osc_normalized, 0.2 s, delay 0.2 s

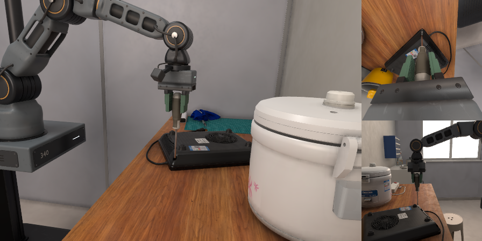R 595 -27 190, 0 1 -100, -99 14 0, 32. Camera 700 -672 313, -14 96 -24, 99 15 4

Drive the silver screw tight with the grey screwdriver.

[-0.002, -0.013, 0.000, 0.008, 0.006, -0.683, 1.00]
